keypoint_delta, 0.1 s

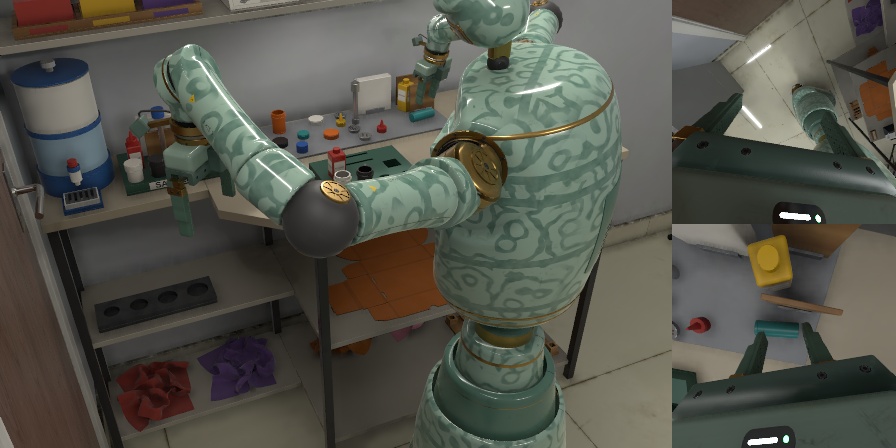R 235 814 1860, -14 98 15, 70 -1 71, 49. L -212 565 896, 0 100 0, 39 0 92, 110. Base. Camera 889, -2 56 83, 100 3 0

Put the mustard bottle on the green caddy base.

R498483484477491524477490523 L500500500 B500500500
